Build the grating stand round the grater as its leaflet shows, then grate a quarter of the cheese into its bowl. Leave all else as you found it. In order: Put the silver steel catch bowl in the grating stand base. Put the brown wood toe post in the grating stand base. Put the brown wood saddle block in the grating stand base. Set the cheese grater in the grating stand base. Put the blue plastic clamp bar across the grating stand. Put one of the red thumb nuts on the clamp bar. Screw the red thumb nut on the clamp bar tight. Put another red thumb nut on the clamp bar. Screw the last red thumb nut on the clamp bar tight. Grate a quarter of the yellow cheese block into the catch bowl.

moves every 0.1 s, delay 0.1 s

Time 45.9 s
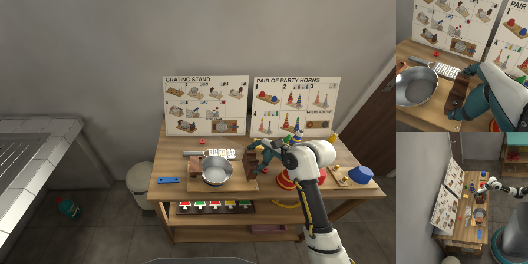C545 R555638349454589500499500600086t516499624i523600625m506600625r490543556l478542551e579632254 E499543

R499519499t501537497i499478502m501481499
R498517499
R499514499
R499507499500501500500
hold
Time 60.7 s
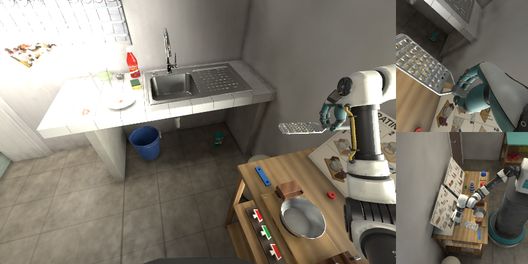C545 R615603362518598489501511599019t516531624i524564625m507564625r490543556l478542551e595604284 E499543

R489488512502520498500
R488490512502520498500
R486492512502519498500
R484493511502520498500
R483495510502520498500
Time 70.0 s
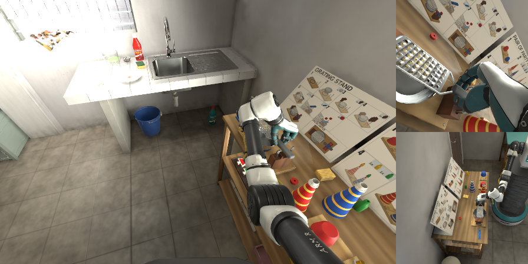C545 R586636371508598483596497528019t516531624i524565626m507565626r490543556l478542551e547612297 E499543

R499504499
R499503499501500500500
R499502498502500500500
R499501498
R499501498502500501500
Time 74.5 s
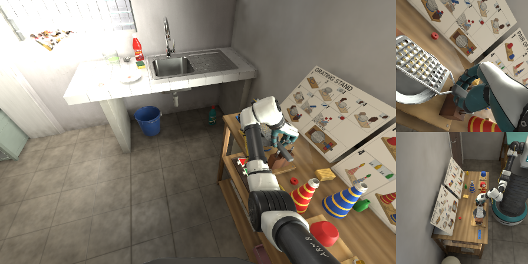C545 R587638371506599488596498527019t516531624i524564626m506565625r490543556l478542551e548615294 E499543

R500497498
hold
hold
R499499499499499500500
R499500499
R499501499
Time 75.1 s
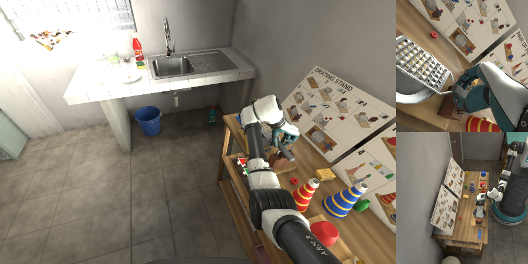C545 R587638370506599485596499528019t516531624i524564626m506565625r490543556l478542551e548614295 E499543

R499502499
R499503499
R499503499
R499503499501500500500
Rt503518494i498489496
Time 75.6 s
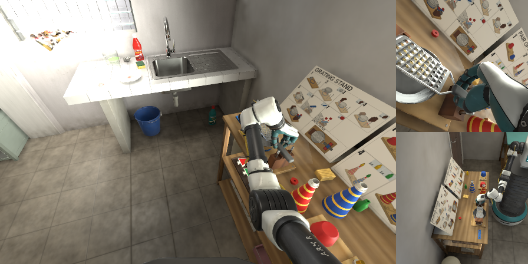C545 R587640370506599485596499528019t516531624i524564626m506565625r490543556l478542551e548615294 E499543

R499500498501500501500
R500500499
R500501498502500500500
R499501499
R498499499501500500500
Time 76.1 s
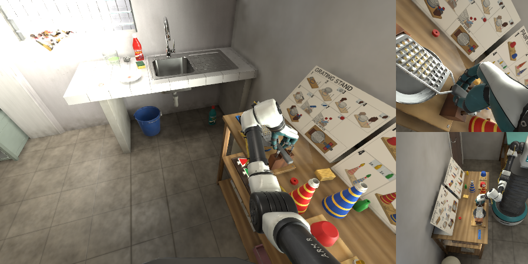C545 R588642370505599487596499528019t517530624i524564625m506564625r490543556l478542551e548616293 E499543

Rt502518494m500492497
hold
hold
Rt501509498i499495499m499496499
Rt500501500i500500501m499500500
Rt500498500i500502500m500502500
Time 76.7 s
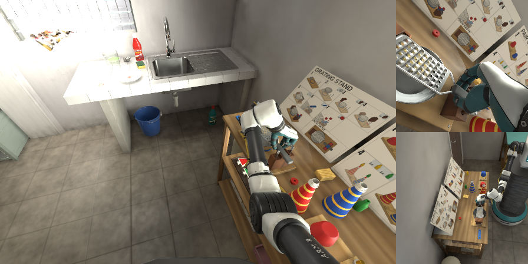C545 R587642370505599487596499528019t516530624i524564625m506564625r490543556l478542551e548616293 E499543

Rt500496500i500504500m500504500
Rt500492500i500508499m500508500r500499502l500499501
Rm500506500r500496503l500500503
Rt499496500i500503500r500499505l500499503
Rr500499504l501498506
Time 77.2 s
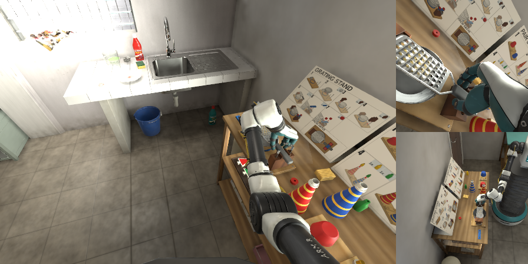C545 R587642370505599487596499528035t516523625i524572625m506572626r490542557l478541552e548616293 E499543

Rr500501505
Rr500499505l500500503
Rr500499503l500500502
Rr500500502
R499495499r500500501
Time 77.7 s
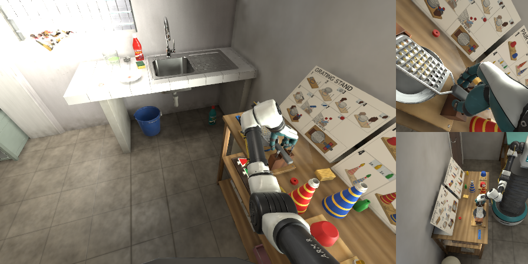C545 R587642370505599487596499528036t515521625i524572626m506573625r490540565l478540558e548616293 E499543

R499489499
R499482500
R498477502
R496471507
R492466513
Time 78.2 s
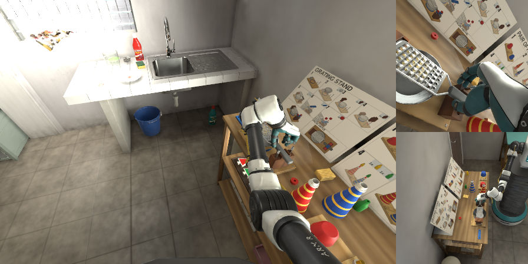C545 R587636371505599487596499528036t515521625i524572626m506573625r490540566l478539559e548614295 E499543

R489464519
R487469522
R489479517
R494489508
R498496501
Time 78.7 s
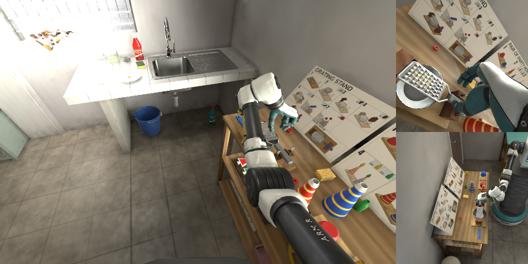C545 R583622379505599487596499528036t515521625i524572626m506573625r490540566l478539559e545602304 E499543

hold
hold
B502500500
B507502500
B515504500
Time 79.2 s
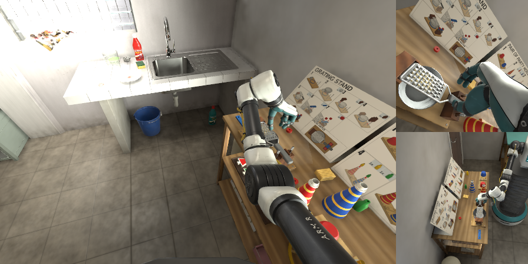C545 R582622380505599487596499528036t515521625i524572626m506573625r490540566l478539559e545601305 E499543

B522506499
B529507499
B536509499
B541510500
B544511499
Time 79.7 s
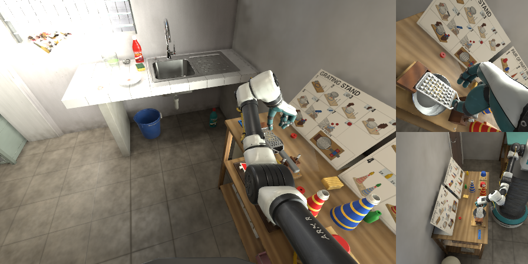C545 R582622381505599487596499528036t515521625i524572626m506573625r490540566l478539559e545601306 E499543

B545512499
B546512499
B544511499
B541510499
B537510499
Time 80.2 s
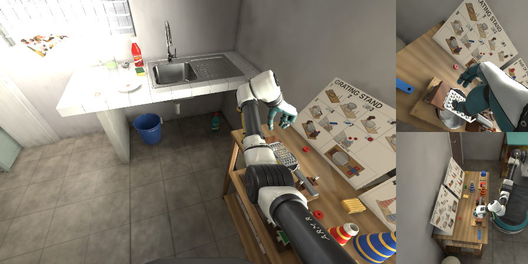C545 R583622380505599487596499528036t515521625i524572626m506573625r490540566l478539559e545601304 E499543

B532508500
B525506500
B518504500
B510503500
hold
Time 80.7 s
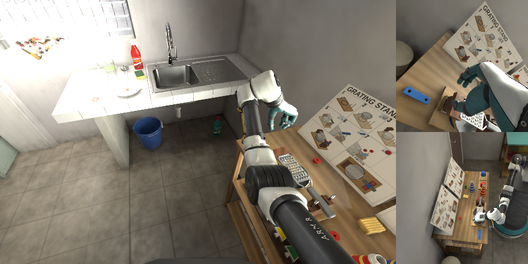C545 R583622379505599487596499528036t515521625i524572626m506573625r490540566l478539559e546602303 E499543

hold
hold
hold
hold
hold
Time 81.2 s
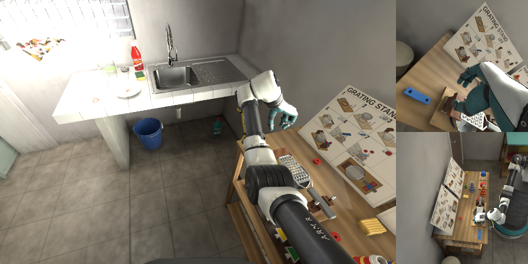C545 R583622380505599487596499528036t515521625i524572626m506573625r490540566l478539559e545602305 E499543

hold
hold
hold
hold
hold
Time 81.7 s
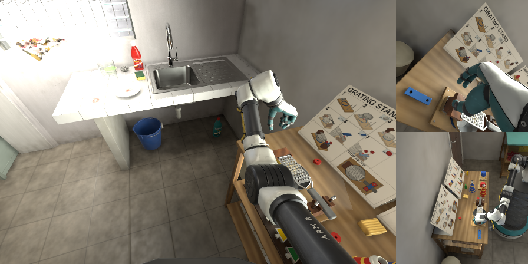C545 R582622380505599487596499528036t515521625i524572626m506573625r490540566l478539559e545601305 E499543

R494513506503499500500t500496500i500504500m500504500
R489529512506499501500
R486543515508498501500
R487545516509498501500
R490543511508498501500
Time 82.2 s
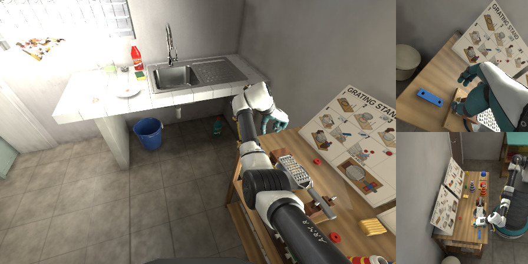C545 R579634385504600495596498530044t515518625i524576626m506577626r490540566l478539559e544604303 E499543

R494535506
R497520501
R498506500
R499499499501500500500
hold
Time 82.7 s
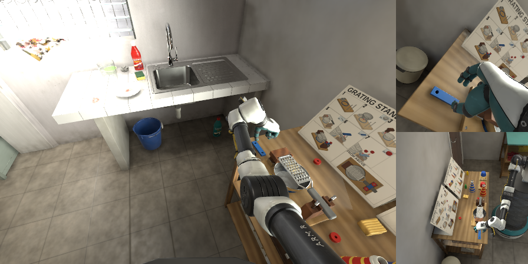C545 R577647388503600500595497530044t515518625i524576626m506577626r490540566l478539559e542607300 E499543

hold
R500510499
R500523499501500499500
R500531498
R500528498
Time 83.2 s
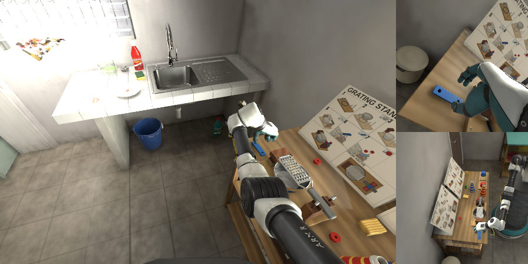C545 R577653388504600501595496530044t515518625i524576626m506577626r490540566l478539559e543608300 E499543

R500523498
R499518499t500507500i500494500m500495500
R499514499
R499511499t500506500i500493500m500495500
Rt500505500i500493500m500495500
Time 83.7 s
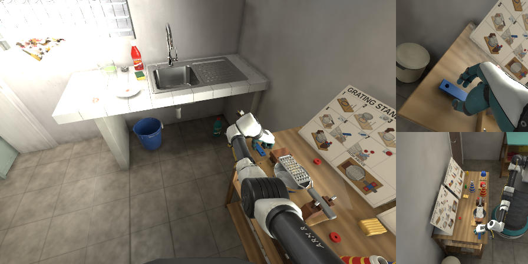C545 R577664388504600502595496530033t515523625i524571626m506572626r490540566l478539559e543608300 E499543

R499502499t500505500i500493500m500495500
Ri499493500m500495500
Rt500506500i499493500m500494500
Rt501507500i500493500m500495500
Rt501503499i500498499m500494499
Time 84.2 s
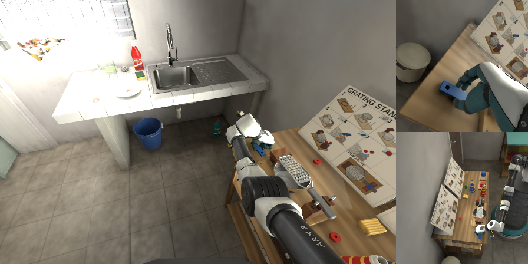C545 R577664389503600502595496531023t514525625i524561626m506564626r490540566l478539559e543608301 E499543

Rm500494500
Rt502509498i499494498m500498499
Rt502518496i499490498m500496498r500500498l501500499
Rt503526493i498488497m500493496r500500497l501500497
Rt503529492i498488496m500491496r500500497
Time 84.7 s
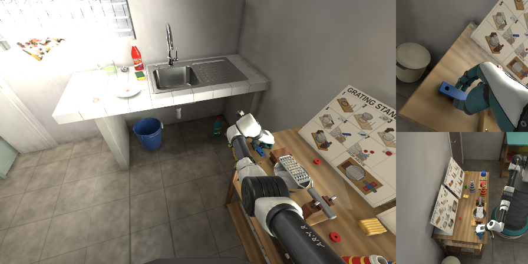C545 R577665389503600502595496531019t514525625i524559626m506561625r490540565l479539559e543608301 E499543

Rt503527492r500500497l501500498
Rt504527492i497487495r500500497l500500498
R500499497r500500497l500500498
R500493497
R499484497r500501497l500501498
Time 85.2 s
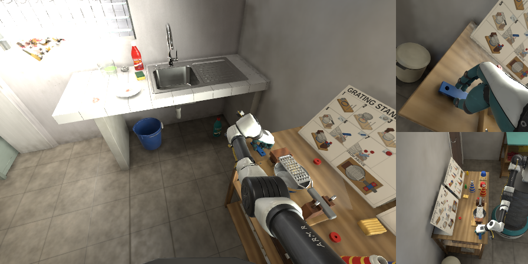C545 R577664389503600502595496530018t514527625i524559626m507561625r490540560l479540555e543608300 E499543

R498475498500498500500
R497467496500493500500
R497459493500488500500r500501498l500501498
R497453490500483500500
R496451488500482500500
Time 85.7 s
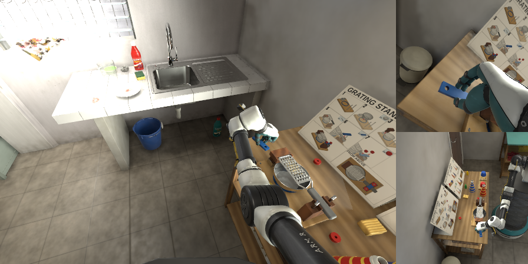C545 R576650387503600502591496541018t514527625i524559626m507561625r490541557l478541552e543612296 E499543

R496452486500481500500m499490495r499502499
R495453483500481500500
R493455478499481500500
R491460472499481500500
R488467465500481500500
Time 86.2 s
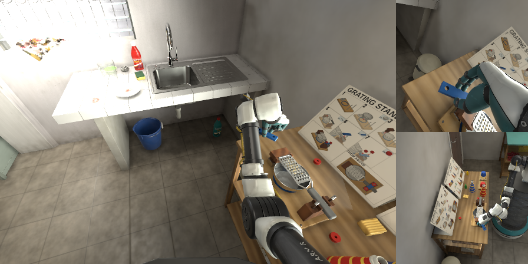C545 R574628378502600503573496568018t514527625i524559626m507561625r490543556l478542551e544618291 E499543

R487478459500481500500
R485487455499481500500
R485493453499481500500
R485497453499481500500
R486499453499481500500
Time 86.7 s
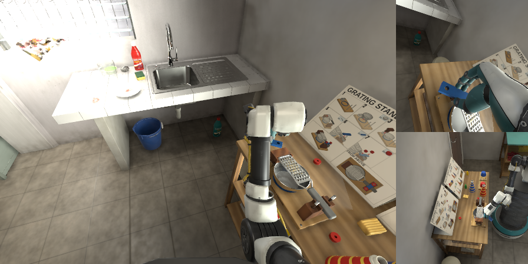C545 R568619358502600504547496588018t514527625i524559626m507561625r490543556l478542551e542626281 E499543

R486500456499482501500
R487500462500485501500
R491499473500489501500
R495499487
R498499496499499500500
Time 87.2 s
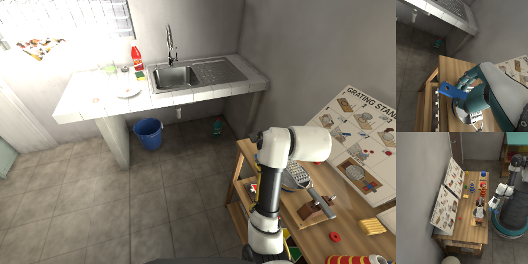C545 R563620340500600505523496597018t514527625i524559626m507561625r490543556l478542551e542633269 E499543

hold
hold
hold
hold
B501500497
B502502487
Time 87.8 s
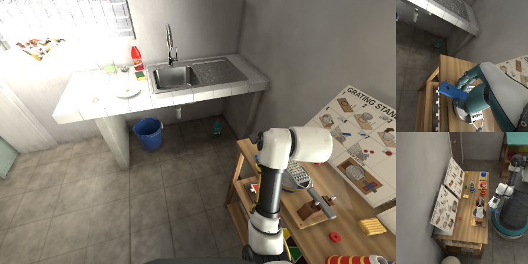C545 R563620340500600504523496597018t514527625i524559626m507561625r490543556l478542551e542633268 E499543

B505504472
B508506458
B511507445
B512508435
B514509428
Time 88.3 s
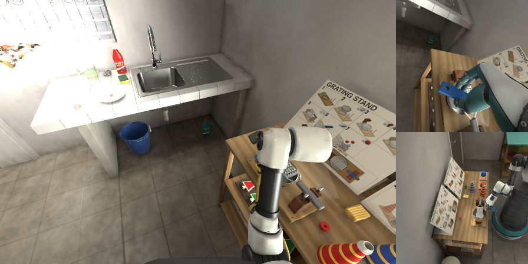C545 R562620340500600504523496597018t514527625i524559626m507561625r490543556l478542551e542633269 E499543

B515509424
B515509425
B514509427
B512509433
B510507442
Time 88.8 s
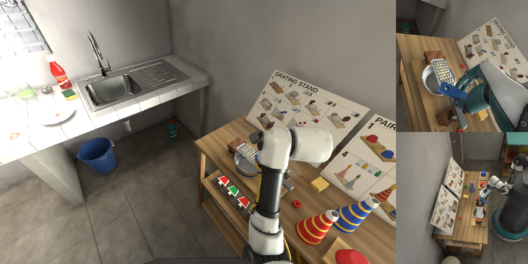C545 R563620340500600504523496597018t514527625i524559626m507561625r490543556l478542551e543633268 E499543

R499498499 B509506453
B506504467
B503502483
hold
hold
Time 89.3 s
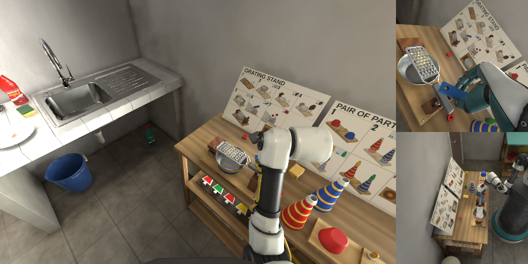C545 R563620340500600503523497597018t514527625i524559626m507561625r490543556l478542551e543633268 E499543

hold
hold
R498498500500499500500
R498499500500492500500
R497499500500484500500
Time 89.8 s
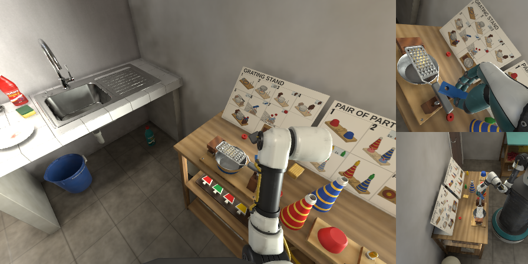C545 R563620340500600504523496597018t514527625i524559626m507561625r490543556l478542551e543633268 E499543

R497499500500480500500
R497499500500479500500
R497501500500479500500
R497501500500479500500
R497501500500479501500
